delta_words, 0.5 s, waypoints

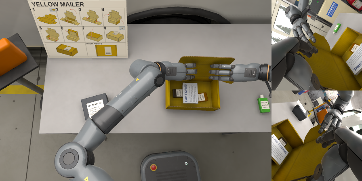R 381 814 282, -32 87 37, -95 -30 -11, 96, tips 16 -14 121, 29 106 123, 6 107 125, -18 107 121. L 191 812 286, 32 87 37, -95 30 13, 96, tips 16 13 122, 29 -105 124, 6 -107 124, -18 -107 121. Base. Camera 1014, 1 97 25, 100 -1 0

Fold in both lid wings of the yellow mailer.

R left 25 up 16 near 14 tipnear 1 cw 7 tipleft 18t502502501i501501500m500500500r500500500 L right 23 up 16 near 14 tipnear 1 ccw 7 tipright 19t502498500i500498499m500500500r500500500 B500500500
